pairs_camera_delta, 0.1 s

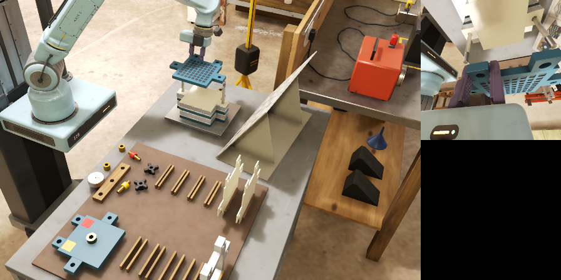R -37 -281 1418, -13 85 51, 91 31 -29, 27. Base. Camera 962, 4 -75 -66

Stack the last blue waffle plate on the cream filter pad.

position x=+6 y=-5 z=+13 rotation rx=-1.1 ry=-0.1 rz=+0.0 grip=-27 | base forward=+0 left=+0 turn_left=+0.0
